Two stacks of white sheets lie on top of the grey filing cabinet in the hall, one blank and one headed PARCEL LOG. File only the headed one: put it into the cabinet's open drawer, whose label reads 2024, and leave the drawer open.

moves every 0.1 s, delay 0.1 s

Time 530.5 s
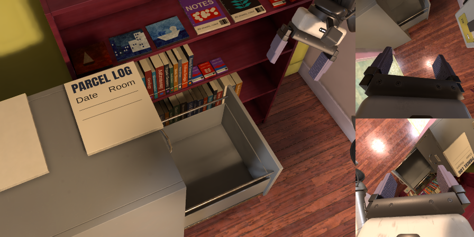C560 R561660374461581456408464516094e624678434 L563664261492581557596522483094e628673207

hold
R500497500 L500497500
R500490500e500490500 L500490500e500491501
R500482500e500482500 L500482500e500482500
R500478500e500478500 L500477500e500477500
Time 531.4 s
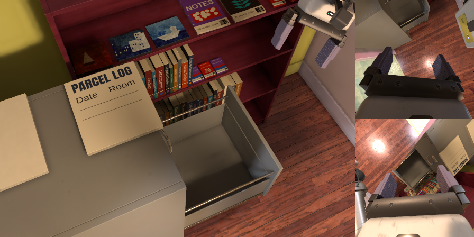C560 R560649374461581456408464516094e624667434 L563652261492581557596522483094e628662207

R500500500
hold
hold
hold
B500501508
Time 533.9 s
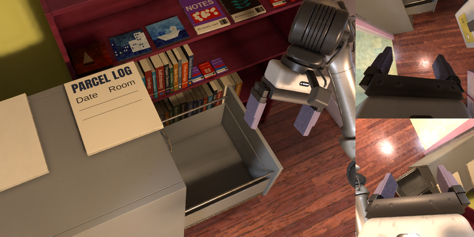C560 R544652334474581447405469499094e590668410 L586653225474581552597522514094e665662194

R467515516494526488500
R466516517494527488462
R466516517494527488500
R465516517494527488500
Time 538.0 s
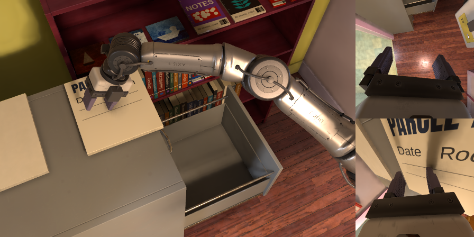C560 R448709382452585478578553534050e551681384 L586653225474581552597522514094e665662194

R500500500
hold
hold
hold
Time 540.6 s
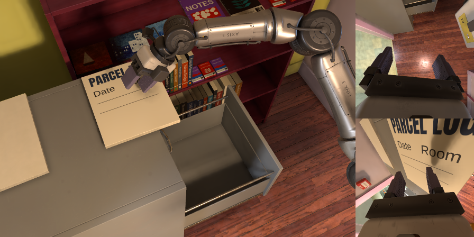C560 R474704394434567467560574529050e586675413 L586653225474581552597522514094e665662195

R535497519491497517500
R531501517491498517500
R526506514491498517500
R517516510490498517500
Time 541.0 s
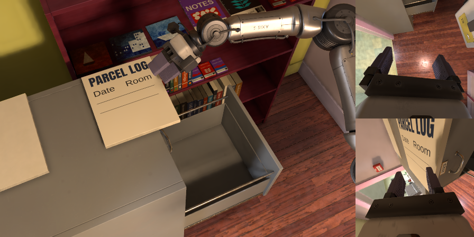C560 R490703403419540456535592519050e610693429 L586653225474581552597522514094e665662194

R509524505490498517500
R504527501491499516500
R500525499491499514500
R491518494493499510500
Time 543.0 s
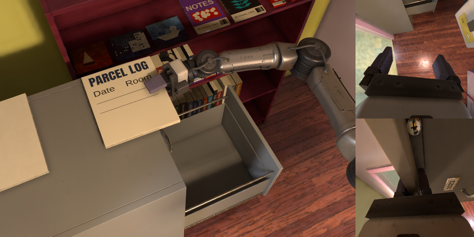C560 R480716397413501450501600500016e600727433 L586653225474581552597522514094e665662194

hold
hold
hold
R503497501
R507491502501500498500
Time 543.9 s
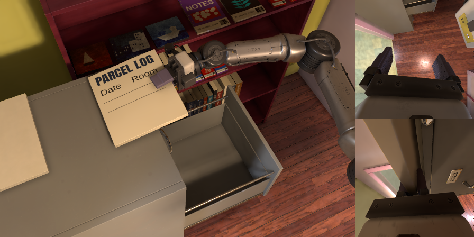C560 R486709398415508447507600505013e605718434 L586653225474581552597522514094e665662194

R543469504510492489500
R544470504510491489500
R544471504510491489500
R543473505509492488500e523473493
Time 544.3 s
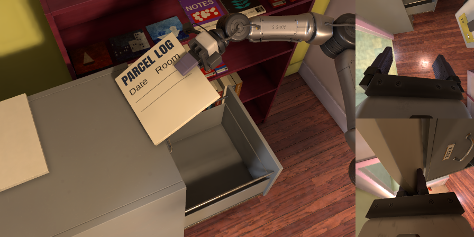C560 R504697399426530440522595520013e618701433 L586653225474581552597522514094e665662194

R538484502509495487500e520480494
R530498499510499487500e516486495
R518516495510504488500e511494498
R508531492509508489500e506500500
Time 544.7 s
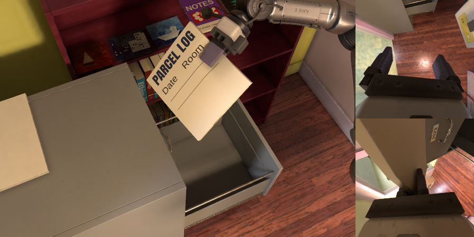C560 R520691400439552441538585536013e626691430 L586653225474581552597522514094e665662194

R501540490508511489500e500505502
R498543490508512489500e494509503
R497546490507510491500e491515505
R497550492506509492500e491512504
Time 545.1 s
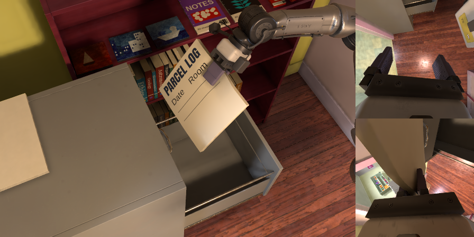C560 R522706396441569458557572539013e627692430 L586653225474581552597522514094e665662194

R498552494504506494500e494508503
R500552497502503496500e496504501
R501552499501501497500e497507502
R501551500501501498500e495508502
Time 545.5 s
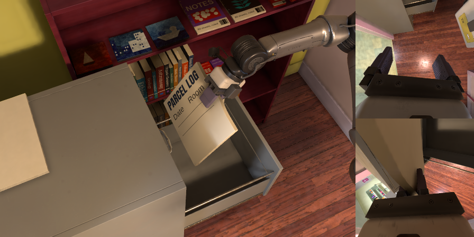C560 R521731393445578469568563538013e624696432 L586653225474581552597522514094e665662194

R501547500e495509502
R501541500e495508502
R501529500500500500500e495506501
R500517500
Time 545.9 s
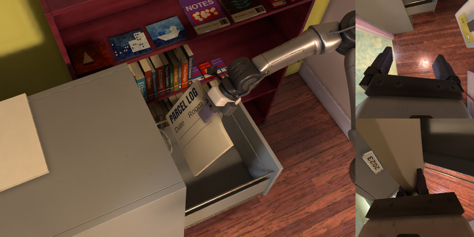C560 R521751393446579470569561538013e621699433 L586653225474581552597522514094e665662194

R500507501
hold
R500498500500500500500
R500498500
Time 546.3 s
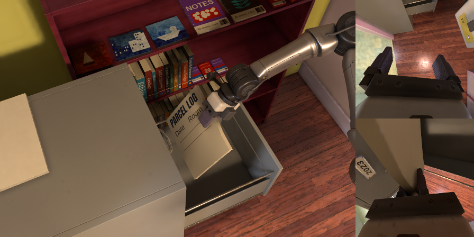C560 R521754393446579470569561538013e621699433 L586653225474581552597522514094e665662195

hold
Re499490497
Re496478493
Re495471490
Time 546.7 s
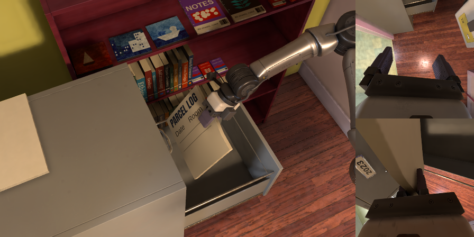C560 R521754393447579470570561538013e620695431 L586653225474581552597522514094e665662194

Re494473489
Re495477490
Re495480491
hold
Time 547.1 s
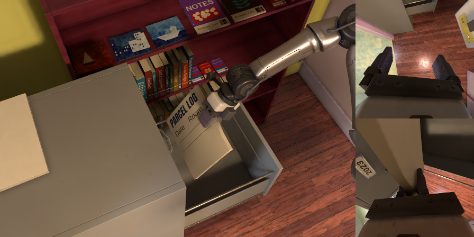C560 R521754393447579471570561538013e618684427 L586653225474581552597522514094e665662194

hold
hold
R498504500499500501500
R496512498
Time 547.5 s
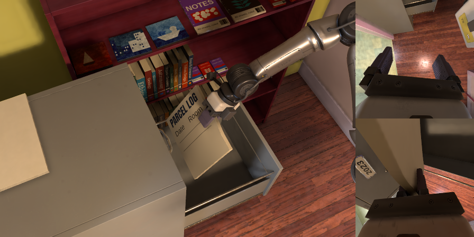C560 R521754393447579471569561538013e617684427 L586653225474581552597522514094e665662194

R492524496
R489533495499500502500
R486542494
R485546493499499502500
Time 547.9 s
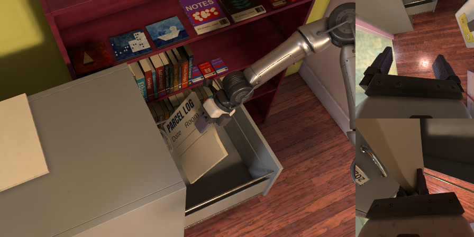C560 R518764392446578470569562538013e610686427 L586653225474581552597522514094e665662194

R484549492499499503500
R484549492499500503500
R484549493499500502500
R483549493498500502500
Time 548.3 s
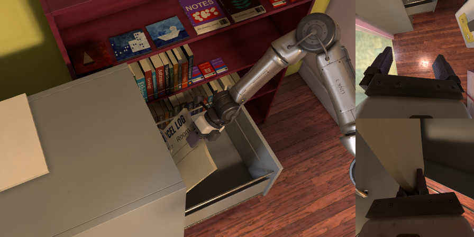C560 R511784389443576469566565537013e590690423 L586653225474581552597522514094e665662194

R484549493
R485549493499500502500e463534487
R487549494499500503500
R490547495499500503500
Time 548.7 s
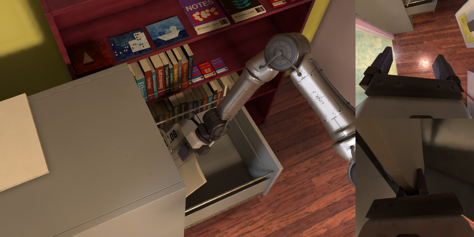C560 R504805386442574467565567536013e573703418 L586653225474581552597522514094e665662194

R494542497499500503500
R497537499499500502500
R501535502498500502500
R504535503498500503500
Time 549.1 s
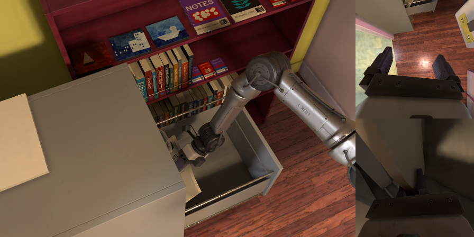C560 R501824384439572466563569535013e564718414 L586653225474581552597522514094e665662195

R506532503
R506529503500500502500
R504525503
R503521502
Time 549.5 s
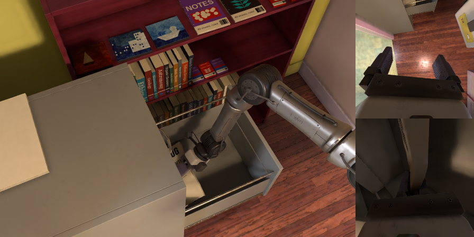C560 R503838385437569464560572534013e560730411 L586653225474581552597522514094e665662194

R502516501
R502512501
R501507500
hold
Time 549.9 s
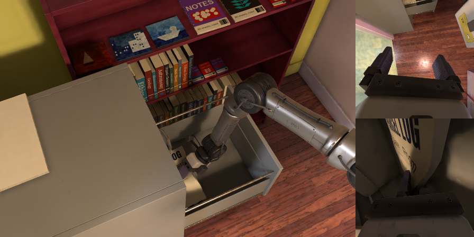C560 R505846386437569464560573534013e558737408 L586653225474581552597522514094e665662194

hold
hold
R500501501500500499537
R500503501
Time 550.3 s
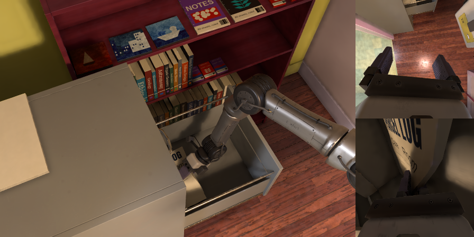C560 R505846386437569464560573533013e558737408 L586653225474581552597522514094e665662194

R500504501
R501504501
R500504501501501500500
R500505501
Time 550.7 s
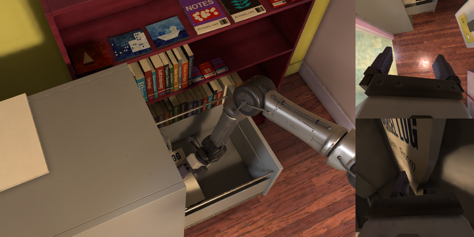C560 R505848386437569465561572533040e558738407 L586653225474581552597522514094e665662194

R500504501
R501504501501500499500
R503504502
R507503503502500498500
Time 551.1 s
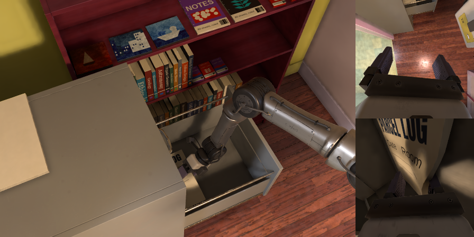C560 R505850386437570466561571534050e558740407 L586653225474581552597522514094e665662194

R513501507503500495500
R517497510504500493500
R513487509504500492500
R506475505504501492500
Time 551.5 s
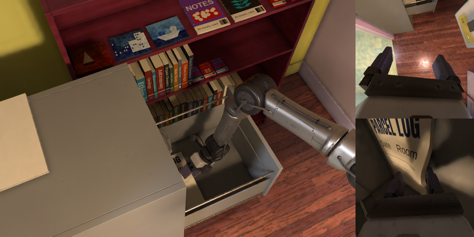C560 R511849390444577469567564537050e559734409 L586653225474581552597522514094e665662194

R499461500504501492500
R496452498504501493540
R497447497504501494540
R499446495502501495540
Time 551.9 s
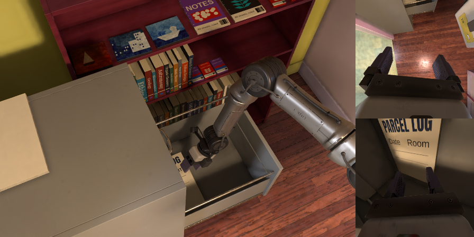C560 R510833390451583474573556539050e563722413 L586653225474581552597522514094e665662194

R500446494501501497540
R501446494500502499539
R502446494
R502447495500501500500
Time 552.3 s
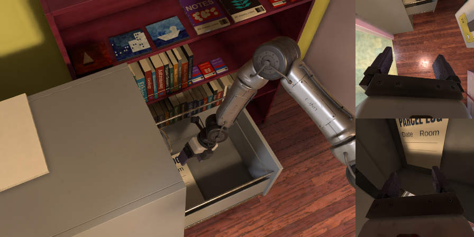C560 R511806387453585477576552538082e568695412 L586653225474581552597522514094e665662194

R501451496500501500500
R501456496500501500500
R501468497499501500500
R501480498
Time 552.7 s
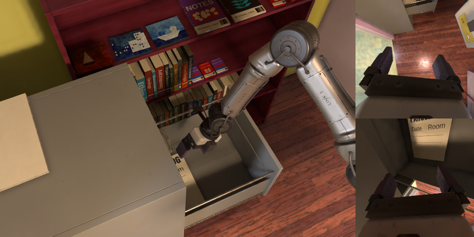C560 R512789386453585478577552537094e573682409 L586653225474581552597522514094e665662194

R501492499
hold
hold
hold
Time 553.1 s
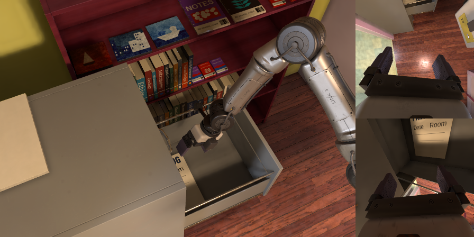C560 R512786385453585477577552537094e576678409 L586653225474581552597522514094e665662194

hold
hold
hold
hold
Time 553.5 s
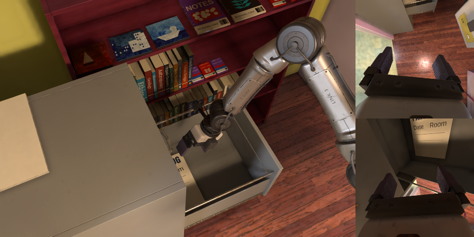C560 R512786385453585477577552537094e576678409 L586653225474581552597522514094e665662194

hold
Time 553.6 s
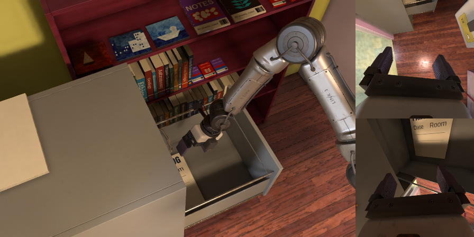C560 R512786385453585477577552537094e576678409 L586653225474581552597522514094e665662194

hold
hold
hold
hold
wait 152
done
